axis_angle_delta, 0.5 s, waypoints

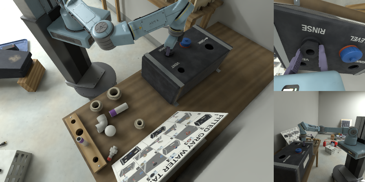R 677 -41 197, 0 0 -100, 10 99 0, 45. Camera 732 -648 729, -20 47 -86, 93 37 -1

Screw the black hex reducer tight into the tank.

position: 0.0 0.0 0.0; rotation: 0.02 0.09 -1.00 0.3; gripper: 3.7
